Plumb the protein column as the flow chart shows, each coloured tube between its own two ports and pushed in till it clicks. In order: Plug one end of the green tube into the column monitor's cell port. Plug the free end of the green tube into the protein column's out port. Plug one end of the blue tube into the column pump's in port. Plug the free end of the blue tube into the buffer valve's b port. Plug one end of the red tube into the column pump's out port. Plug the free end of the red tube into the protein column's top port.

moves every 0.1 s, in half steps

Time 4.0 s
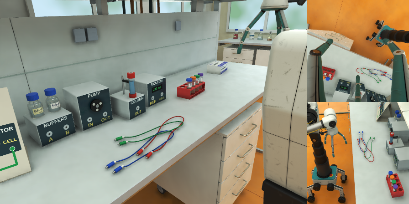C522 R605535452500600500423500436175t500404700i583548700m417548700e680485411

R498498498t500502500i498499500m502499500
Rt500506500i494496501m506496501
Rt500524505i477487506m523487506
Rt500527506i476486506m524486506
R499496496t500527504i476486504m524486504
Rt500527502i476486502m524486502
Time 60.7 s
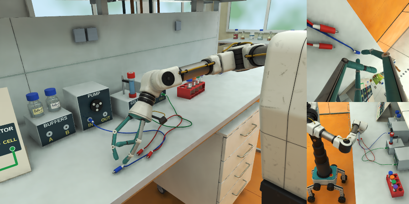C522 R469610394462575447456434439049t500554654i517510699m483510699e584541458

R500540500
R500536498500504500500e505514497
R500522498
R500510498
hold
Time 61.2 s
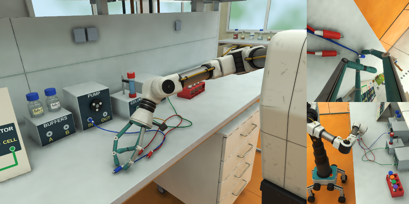C522 R469616395461575447454434440049t500554654i517510699m483510699e584543458

hold
hold
Ri494497502m507496501
Ri487493495m514492495
Ri486492495m514492495
Ri487492494m513492494
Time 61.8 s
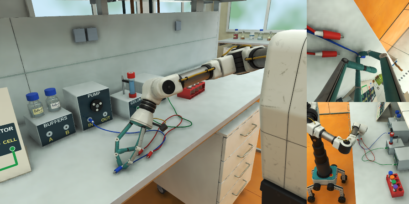C522 R469616395461575447454434440035t500554654i508504696m492504697e584543458

Ri486493494m513492494
Ri486494494m513493494
Ri487496494m513495494
Ri487497495m513496495
hold
hold
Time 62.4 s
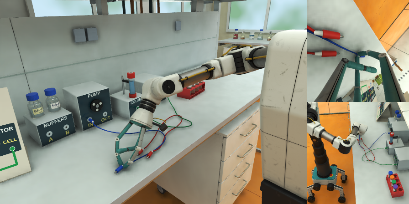C522 R469616395460575447455434440033t500554654i507501696m493501696e584543458

R500478498502504500500
R498456498502508500500
R494436501502520500500
R487434502500532500500
R476442508500542500500
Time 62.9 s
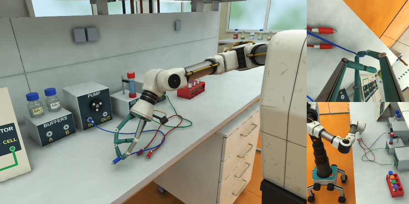C522 R468606396454576454447435446033t500554654i507500695m493500696e587540459

R466450510500546502500
R457462515500546502500e496502499
R452470518500546502500
R448478519500546502500
R446484521500548502500
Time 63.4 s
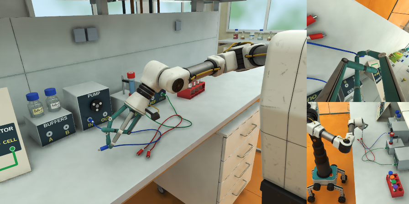C522 R457600402441576472432434467033t500554654i507500695m493500696e585540459

R443488523500548502500
R443490523500548502500
R443494523502548502500
R443496523501548504500
R442498520501546504500
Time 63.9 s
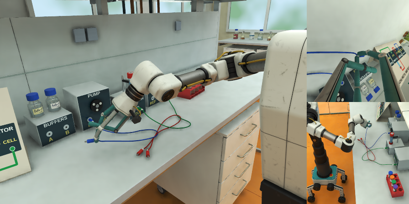C522 R444598409434575494426433493033t500554654i507500695m493500696e575548454

R442500520500546502500
R441502522502546502500e435522464
R441504522502548502500
R442506520502548502500
R440508520500548502500
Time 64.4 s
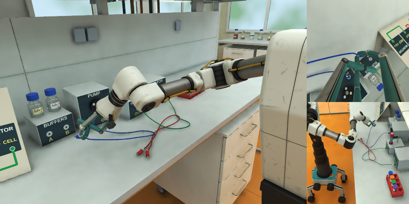C522 R432599416435574517428433519033t500554654i507500695m493500696e561554446

R441508522500546500500
R441512524502546500500
R443512527502546502500e428506445
R444514529502546502500
R447514536502544502500
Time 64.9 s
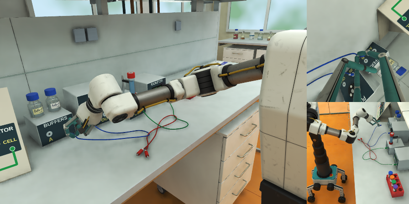C522 R420603424444574538439433542033t500554654i507500695m493500696e545557434

R450518540502538500500
R460518542502526500500
R471516538
R483510528
R491506517
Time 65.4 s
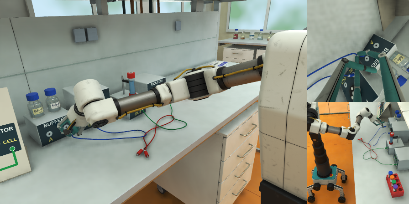C522 R413606433451574546446432550033t500554654i507500695m493500696e536557426

R495502507
hold
hold
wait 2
R500498514501500504500
R497498530505502505500
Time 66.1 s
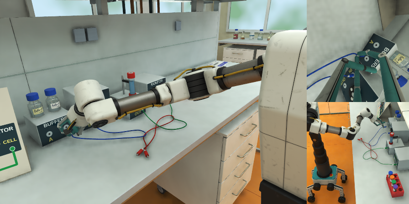C522 R412607434450573546446432550033t500554654i507500695m493500696e536557426

R494498537505502507500e505494509
R488498532
R486496520
R488498512
R491498505
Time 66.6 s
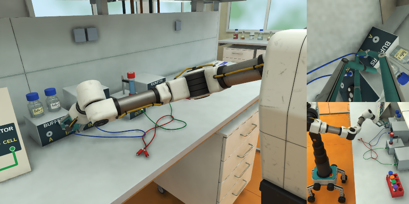C522 R410606441448571548449429549032t500554654i507500695m493500696e537556427

R491498505
R489496504
R487494504
R485494505502500500500
R487494506
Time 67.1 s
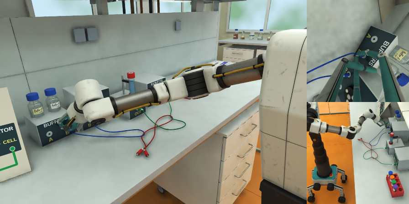C522 R408606442448571548449429549033t500554654i507497695m492497695e535555425

R489496504
hold
hold
hold
hold
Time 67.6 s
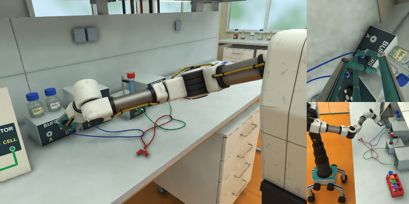C522 R407606442448571549449429549034t500554654i506495694m492495694e534555425

R491496505
R488494508
R484494511
R483494513m513505497
R483494515i489506498m509506499
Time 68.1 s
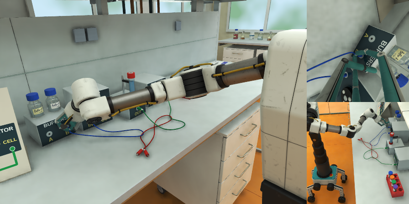C522 R406605443449571548449429549037t500554654i506493693m492492693e533554424

R485494514
R488494512
R488494512
hold
hold
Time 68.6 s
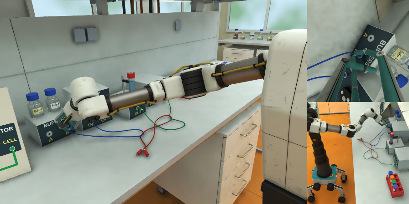C522 R405605444449571548448430549040t500554654i505489692m491489692e532553423

R500500502
R507502495
R514506488
R517506487
R514504488
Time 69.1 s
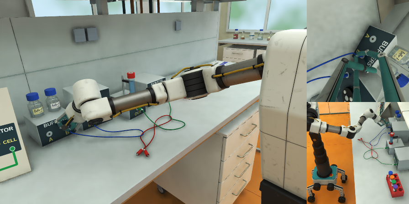C522 R407606443448571548449429548033t500554654i506498695m491497695e534555424

Rm509500497
Rm508498497
Ri489500496m508498497
Ri490501497m508499498
Ri508504499m492504499
Ri507503498m494503498
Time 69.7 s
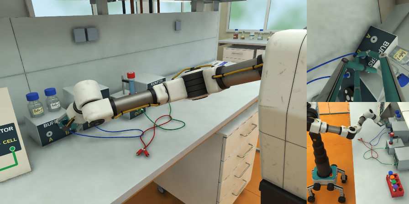C522 R408606442448570549449429548036t500554654i508503694m489502695e535556425

Ri507502498m493502498
Ri509505502m492506501
Ri505505504m496506504
Ri501503503m500504503
Ri499502503m502501503
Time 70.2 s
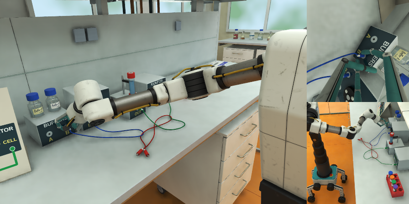C522 R408606442448570549449429548049t500554654i517509697m482509698e535556425

Ri500501502m502501501
Ri501501502m500501501
hold
Rm500500501
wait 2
R515478484500496500500e511492518
R529458473500490500500e524486537
R540448470500476498500
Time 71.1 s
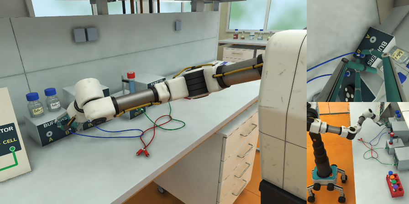C522 R409605441448570548448429548050t500554654i517510699m483510700e537555428

R543454475500464498500
R542462479500456498500
R542468479500452498500
R544472479500452498500
R544474479502452498500e569474557
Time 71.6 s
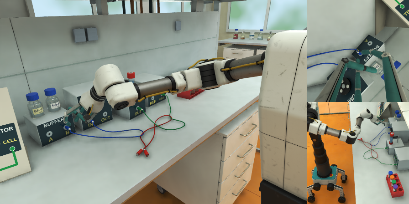C522 R418596434436571530435429529050t500554654i517510699m483510700e551552441

R546478480502452498500
R548482482501450496500
R550488482501450496500
R549490484500450498500
R550492482500452498500
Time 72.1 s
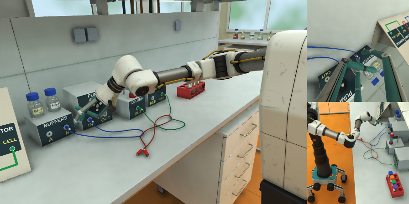C522 R428592429430572506428430502050t500554654i517510699m483510700e566546451

R549494484500452498500
R547494484500452498500
R547494484501450496500
R547496484501450496500
R547494484501450496500e531454518
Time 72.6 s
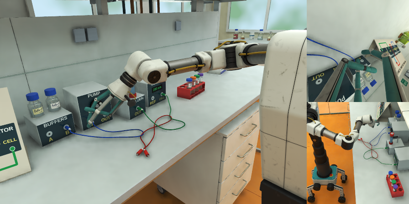C522 R439592425434573482431431476050t500554654i517510699m483510700e577538457

R547496486500450498500
R547496486500450498500
R547498486500452498500
R549500486503452496500
R549502488503450496500
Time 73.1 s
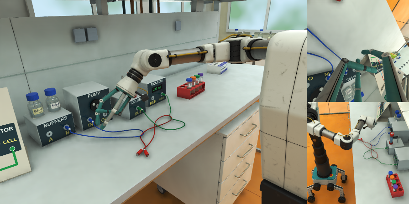C522 R450592421445574460444432453050t500554654i517510699m483510700e581533459

R548504490503450496500
R548506492500450498500
R548508494500450498500
R545508498500450498500e481504495
R545510500503450496500
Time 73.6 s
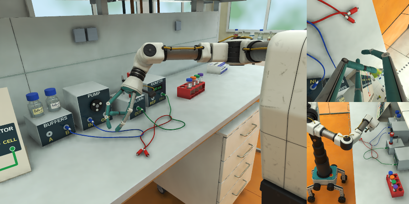C522 R462593419464575444464433435050t500554654i517510699m483510700e580535459

R545512500503450496500
R544514502503452496500
R544516504500452498500
R542518503500452498500
R542518503503450496500
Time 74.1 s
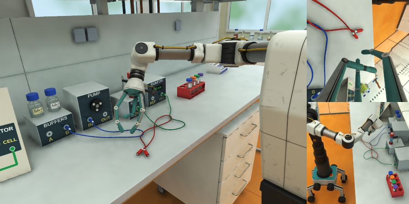C522 R473597419487575436489434425050t500554654i517510699m483510700e574536457

R542520501503450496500e460500485
R541520499503452496500e460498485
R541524495502452498500
R539528486502452498500
R536534478503454496500
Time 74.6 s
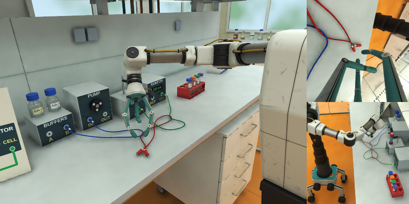C522 R484602419512576436516435425050t500554654i517510699m483510700e566537454

R524534468503468496500
R512532466502482498500
R503522470
R502514478
R500506488
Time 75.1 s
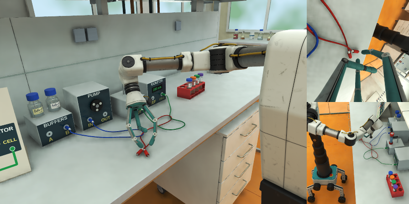C522 R487609414522577440526436428050t500554654i517510699m483510700e563541451

hold
hold
hold
R498514500500492500500
R496530499500486500500
R496540499500482500500e465514480
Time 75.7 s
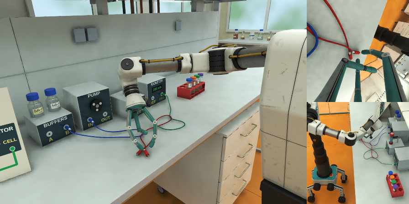C522 R487611414524577440528436429050t500554654i517510699m483510700e561542450

R496536497500484500500e471512481
R502522500e484508489
R508510503e496504497
R513502508
R518498513
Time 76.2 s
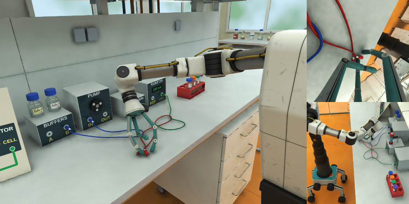C522 R488617415528576442533436431050t500554654i517510699m483510700e558543448

R520498514
R520498512
R517498507500498500500
R510498504
R500498502
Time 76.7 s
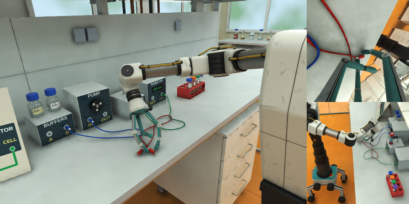C522 R492616418528577442534436431050t500554654i517510699m483510700e562543450

R491498503
R489498504
R491498505
R495498503
hold
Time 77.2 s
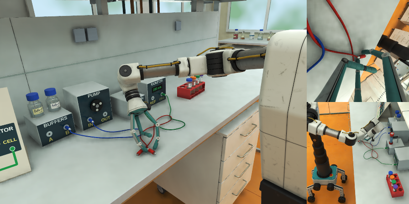C522 R490617419528576442534436431050t500554654i517510699m483510700e560543449

hold
hold
R495496495500488500500
R491496492502476500500
R488498490502468500500
R490498490502466500500e448490471
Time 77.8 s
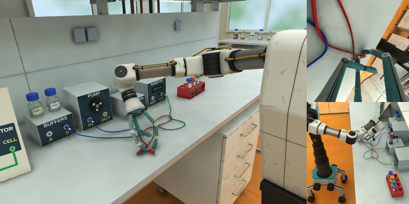C522 R490616419534577446541436435050t500554654i517510699m483510700e555543447

R489498492502464500500e448478471
R491496492502466502500e450468475
R493496493502476500500
R497498495502488500500
hold
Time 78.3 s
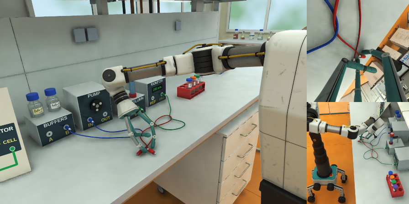C522 R488616418544577455554437445050t500554654i517510699m483510700e546539442

hold
hold
Ri493496500m508496500
Ri486492495m514492495
Ri486492495m514492495
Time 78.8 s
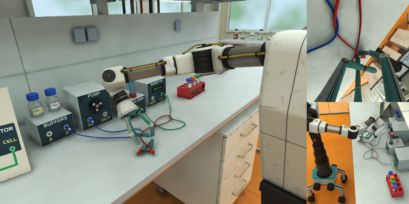C522 R489616418544577455554437445036t500554654i509505697m492505698e546539442

R500498498i487492494m513491494
R500498498i486493494m513492494
hold
Ri487496495m513495495
Ri488498495
hold
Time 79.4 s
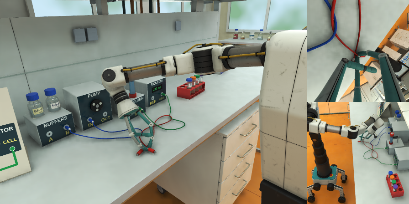C522 R489616419544577455554437445033t500554654i507501696m492502696e546539442

hold
R500478498500504500500
R500458498500512500500
R500448500500524500500
R502454502500536500500
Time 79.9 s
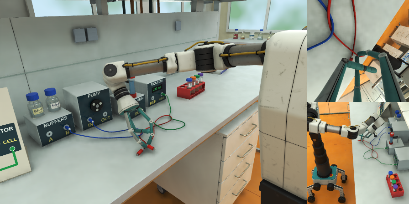C522 R488611419541577452551437442033t500554654i507500695m493501696e549536444

R499460504500544500500
R495466503500548500500e553486534
R491468505500548500500e547484531
R487472504498548500500e548486527
R483474505498548500500
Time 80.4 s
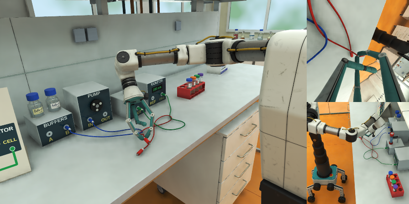C522 R486604419523578441528437428033t500554654i507500695m493501696e560533452

R481478505498548500500
R479482506500548500500
R479484504500548502500
R477486506500548502500
R477488506498548502500e544496518
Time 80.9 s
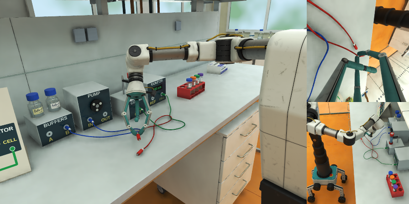C522 R480601421500577437501437423033t500554654i507500695m493501696e570532456

R475492506498548500500
R475492506498548500500
R477494506500548500500
R477494506500548500500
R478496508500548500500
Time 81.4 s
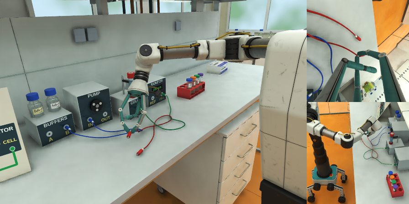C522 R473599423478577440474436428033t500554654i507500695m493501696e580531459

R478496508500548502500e539492511
R478498510500548502500
R478496510500546502500
R480496513500548500500
R479496515500548500500
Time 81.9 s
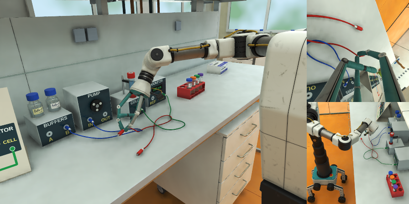C522 R467599427458577451450436441033t500554654i507500695m493501696e588529461

R481500515500548500500
R481500515500548502500e524484504
R483500517500548502500e522484504
R483500515499548504500e522494502
R485502516500548502500
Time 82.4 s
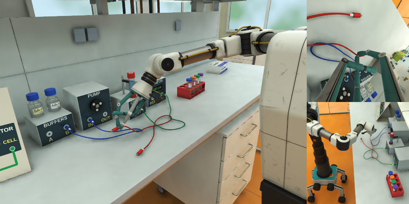C522 R462599432444577469433436463033t500554654i507500695m493501696e593526462

R485502516499548504500
R485502516500548502500
R485502518501548504500
R483500517502548502500
R485502518501548504500
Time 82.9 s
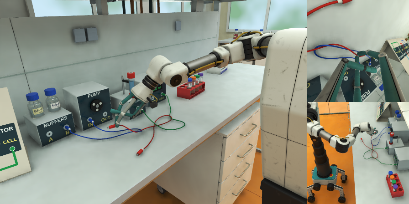C522 R459600438436576488426435485033t500554654i507500695m493501696e594532461

R485502518500548502500
R484504520500548502500
R482502519502548502500
R482504519502548502500e468536488
R484504520501548504500e464532488
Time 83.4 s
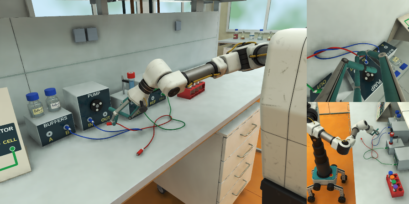C522 R455601444435575514427434515033t500554654i507500695m493501696e589541459

R484504520502548502500
R484504520502548502500
R482502519502548502500
R482504519502550502500
R480506521502548502500
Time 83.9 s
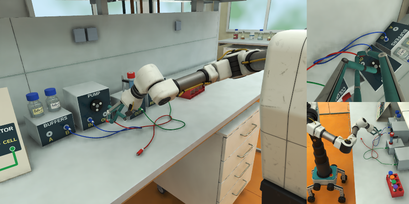C522 R452603451443574536437433539033t500554654i507500695m493501696e579547455

R479508527502546502500
R478512533500542502500e445514476
R479512537500528502500
R481512537502514500500
R487510530
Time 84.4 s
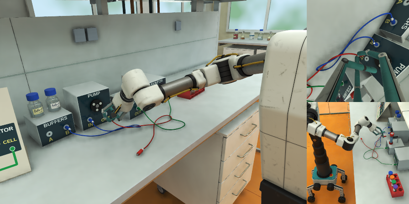C522 R448605459454573550451432554033t500554654i507499695m493501696e568551451

R493506519
hold
R498498500
hold
hold
hold
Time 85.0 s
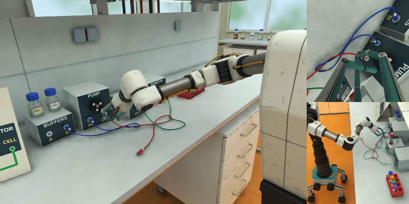C522 R447607462454573550451432554033t500554654i507499695m493501696e568551451

R498498512504510503500
R496498526505520505500
R490498533505522505500
R487498530506518503500
R488498520
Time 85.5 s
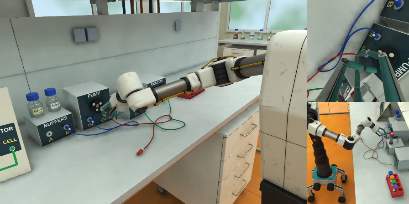C522 R446606468458570558459429557033t500554654i507499695m493501696e565552449

R490498512
R493496507
R493496503
R496498501
Re500494502
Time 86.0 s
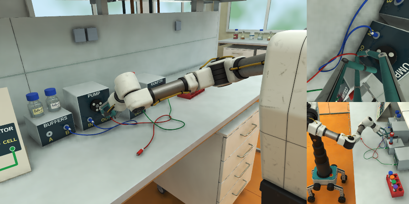C522 R444606470459570558459429557033t500554654i507499695m493501696e563552448

R498498502
R496496501
R491494503
R489494502
R487494504
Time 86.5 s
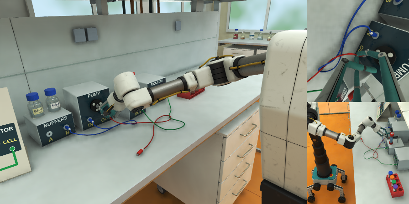C522 R443606471459570558459429557033t500554654i507497694m492499696e562551448

R489494506
R491494507
hold
hold
hold
R491496505
